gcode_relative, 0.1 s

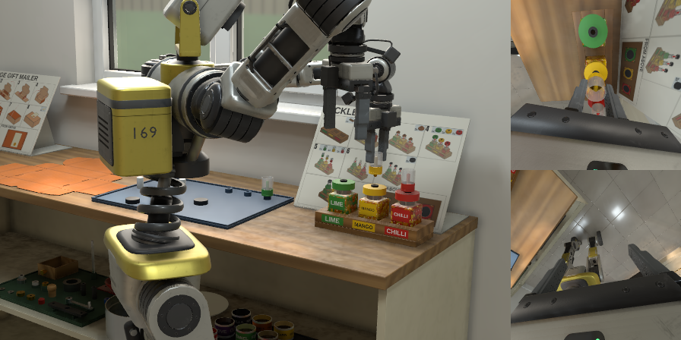R 279 -197 1179, 0 0 -100, 0 -100 0, 110. L 545 132 1039, 0 0 -100, 96 28 0, 31. Base. Camera -405 -1454 1427, 37 90 -23, 93 -37 1

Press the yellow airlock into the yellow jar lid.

T2 G91 G1 X0.1 Y0.1 Z-6.0 A0.0 B0.0 C0.0 S21.7
